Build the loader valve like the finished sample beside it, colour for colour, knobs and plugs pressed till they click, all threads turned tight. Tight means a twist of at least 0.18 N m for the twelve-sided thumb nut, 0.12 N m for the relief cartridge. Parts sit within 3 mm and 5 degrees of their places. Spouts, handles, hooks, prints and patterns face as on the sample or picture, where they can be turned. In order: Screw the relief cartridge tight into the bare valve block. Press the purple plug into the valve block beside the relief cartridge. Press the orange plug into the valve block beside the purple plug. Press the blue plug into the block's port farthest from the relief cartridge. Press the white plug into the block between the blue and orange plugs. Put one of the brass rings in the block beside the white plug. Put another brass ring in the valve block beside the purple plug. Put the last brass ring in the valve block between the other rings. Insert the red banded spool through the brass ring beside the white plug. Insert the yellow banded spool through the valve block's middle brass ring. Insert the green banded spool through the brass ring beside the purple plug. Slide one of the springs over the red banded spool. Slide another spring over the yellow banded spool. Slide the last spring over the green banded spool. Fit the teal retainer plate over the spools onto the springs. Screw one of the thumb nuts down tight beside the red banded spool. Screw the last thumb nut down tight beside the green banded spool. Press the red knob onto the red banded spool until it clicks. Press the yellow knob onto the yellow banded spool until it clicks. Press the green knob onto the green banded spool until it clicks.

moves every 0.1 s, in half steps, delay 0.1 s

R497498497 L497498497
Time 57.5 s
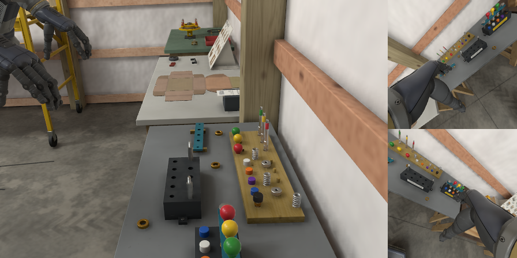C526 R415557411500600500599500489096t515488623i521606624m504606625r487607622l472604602e340558436 L403556503500600500401500511096t515512623i521394624m504394625r487393622l472396602e331551549

B502501500
B508504502
B517508503
R504502501 B525512505
B533516506
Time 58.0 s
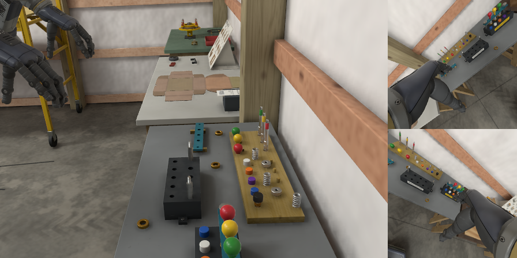C526 R418556412500600500599500489096t515488623i521606624m504606625r487607622l472604602e343558438 L405555504500600500401500511096t515512623i521394624m504394625r487393622l472396602e334551550

B540520507
B545523508
B549525510
B553526510
B556527510
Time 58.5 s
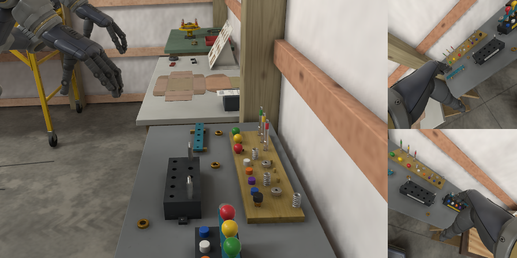C526 R446557427500600500600500493096t515488623i521606624m504606625r487607622l472604602e366558448 L430556518500600500400500507096t515512623i521394624m504394625r487393622l472396602e354551560

B557528511
B557529511
B556528511
B554527510
B550525509
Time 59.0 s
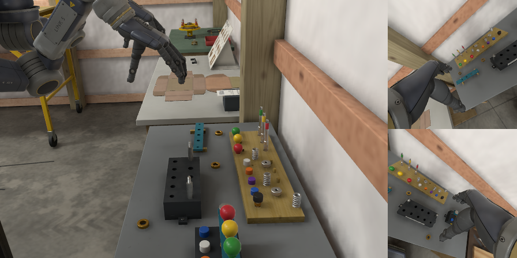C526 R478557445500600500600500497096t515488623i521606624m504606625r487607622l472604602e398558463 L459556536500600500400500503096t515512623i521394624m504394625r487393622l472396602e381551575

B545522508
B539519508
B533516507
B525513505
B517509503
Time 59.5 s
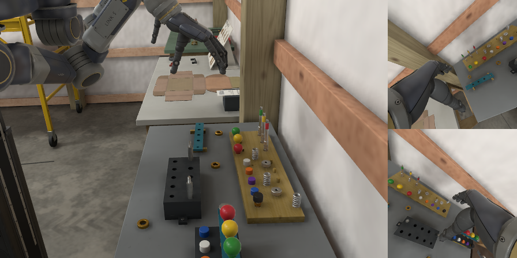C526 R501557459500600500600500500096t515488623i521606624m504606625r487607622l472604602e421558475 L478556549500600500400500500096t515512623i521394624m504394625r487393622l472396602e400550586

B509504501
hold
hold
hold
hold
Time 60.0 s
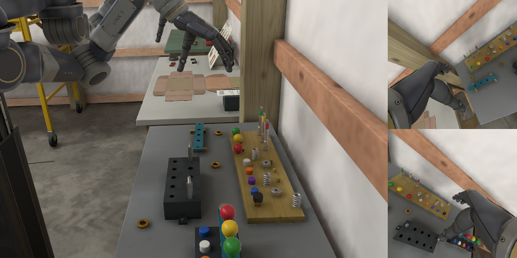C526 R503556460500600500600500500096t515488623i521606624m504606625r487607622l472604602e426558478 L480555550500600500400500500096t515512623i521394624m504394625r487393622l472396602e405550589

hold
hold
hold
hold
hold
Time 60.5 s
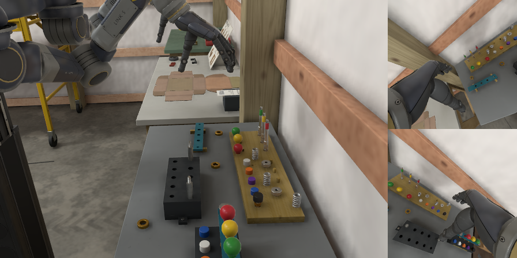C526 R504557461500600500600500500096t515488623i521606624m504606625r487607622l472604602e426558478 L481556551500600500400500500096t515512623i521394624m504394625r487393622l472396602e405551589

hold
E492502
E469509
E441517
E423522
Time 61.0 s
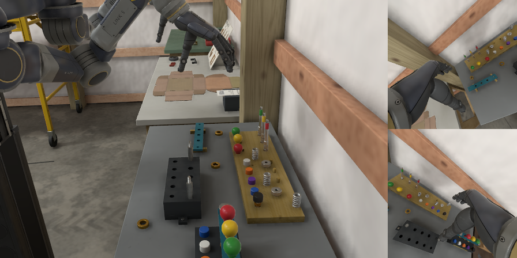C526 R504557461500600500600500500096t515488623i521606624m504606625r487607622l472604602e426558478 L481556551500600500400500500096t515512623i521394624m504394625r487393622l472396602e405550589

E426521
E450514
hold
hold
hold
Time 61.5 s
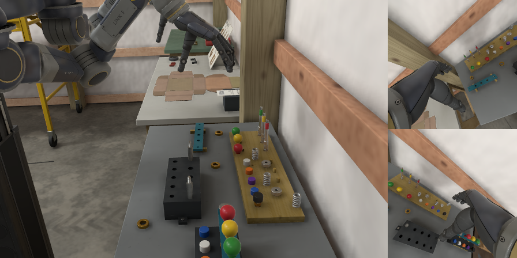C526 R504557461500600500600500500096t515488623i521606624m504606625r487607622l472604602e426558478 L481556551500600500400500500096t515512623i521394624m504394625r487393622l472396602e405551589

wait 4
Ri499500500m500493500r500499500
Ri497500500m500467494r500480501l501492504
Ri495500500m501445473r501448487l503463506
Rm502451457r502438457l507439486
Ri497500500m502474462r502461448l506448460
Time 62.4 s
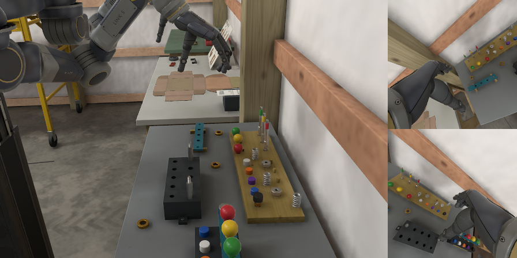C526 R504557461500600500600500500084t515488623i518605624m504569616r488580621l473590608e426558478 L481556551500600500400500500096t515512623i521394624m504394625r487393622l472396602e405551589

Rm501493480r502488463l504476456
Rm500498493r501499488l500497472
Rm500500495r500500498l500500492
Rm500500496r500500498l501500498
R500498496r500501497l500500498
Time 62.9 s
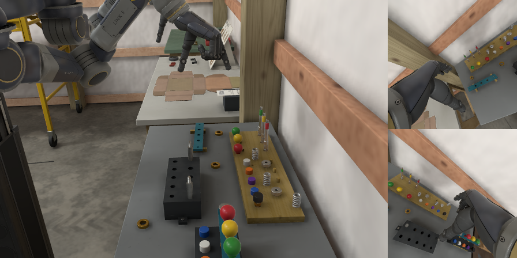C526 R504557461500600500600500500072t515488623i515605624m506543577r490540569l479538562e426558478 L481556551500600500400500500096t515512623i521394624m504394625r487393622l472396602e405551589

R508494494500498496500r500500498l500500498e512504494
R518486492500496492500r500500499l500500499e522510488
R528482488500496488500r500500499l500501499e534516480
R536478486500494484500e544518472
R542474482500490482500e550524464
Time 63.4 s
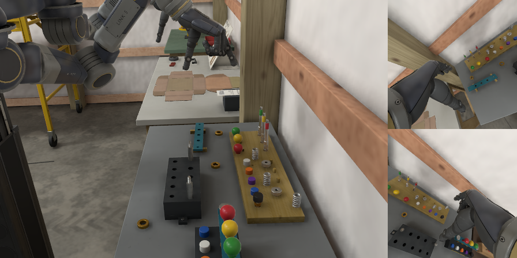C526 R508554460505600500600495502072t515488623i515605624m506544575r490540566l479539560e430559475 L481556551500600500400500500096t515512623i521394624m504394625r487393622l472396602e405550589

R546472480498486480500e558526454
R548476478496484480500e562532444
R546482478494482482500e560536436
R544490476490480484500e558536426
R542502476488478486500e554538416
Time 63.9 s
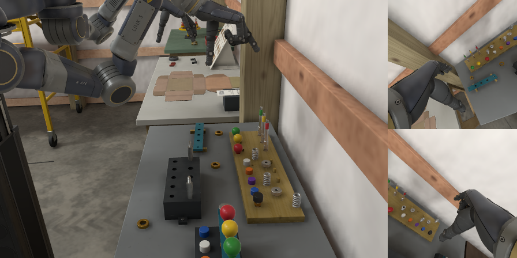C526 R522548455522597498596478516072t515488623i515605624m506544575r490540566l478539559e446567462 L481556551500600500400500500096t515512623i521394624m504394625r487393622l472396602e405551589

R538516476488474490500e548538408
R530530474488472496500e542538402
R524544472488472502500e532536400
R516558470490472506500e520536398
R506568468492474510500e510534400
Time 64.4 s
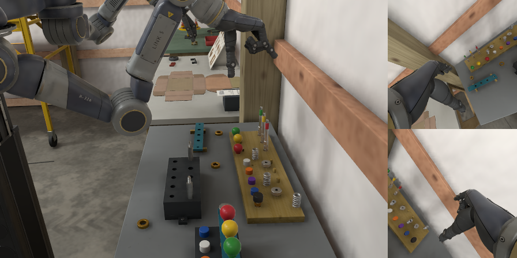C526 R532554448529595492588477541072t515488623i515605624m506544575r490540566l478539559e458577437 L481556551500600500400500500096t515512623i521394624m504394625r487393622l472396602e405551589

R496574468496474516500e502532406
R488578468498476518500e494528412
R482578468502478520500e486526418
R476572470504480520500e482522428
R472564472506484520500e482518440
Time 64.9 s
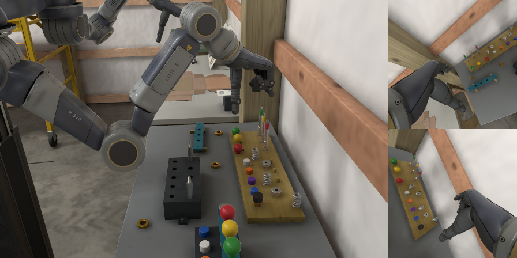C526 R531575440517598493579491561072t515488623i515605624m506544575r490540566l478539559e458586412 L481556551500600500400500500096t515512623i521394624m504394625r487393622l472396602e404551589

R472556476506486518500e482516450
R474546482506490516500e484512460
R478534486506492512500e486508470
R484522490504494508500e490506480
R490510492502498504500e496502490
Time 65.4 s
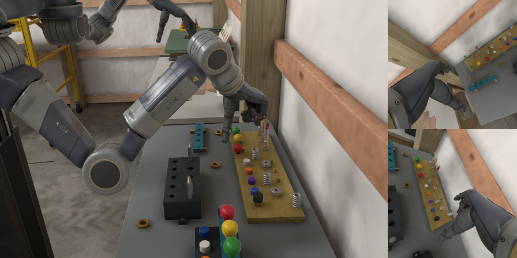C526 R524589435502600499572499570072t515488623i515605624m506544575r490540566l478539559e453590399 L481556551500600500400500500096t515512623i521394624m504394625r487393622l472396602e404551589

hold
R498500498
hold
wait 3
R496498496
hold
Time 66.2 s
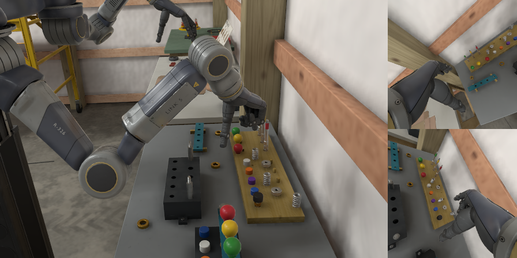C526 R523591434500600500571500571072t515488623i515605624m506544575r490540566l478539559e452590397 L481556551500600500400500500096t515512623i521394624m504394625r487393622l472396602e405551589

R496498496
hold
R498498498
Rt500501500i500497501
R502510498t500509501i500487501
R510530498t500513501i500484501
R520556498t500515501i500487500
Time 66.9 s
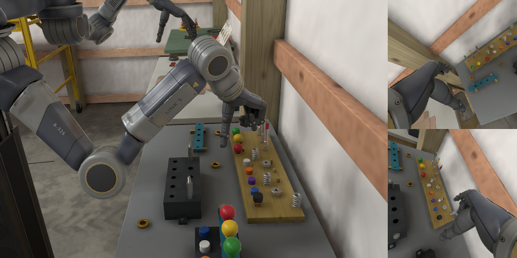C526 R523591434500600500571500571066t515491624i515599625m506544575r490540566l478539559e452591397 L481556551500600500400500500096t515512623i521394624m504394625r487393622l472396602e405551589

R528574500t500513500i500488500
R532586500t500513500i500487500
R534590498t500513500i500488500
R530590498t500512500i500495500
R524586500502498498500i500496500
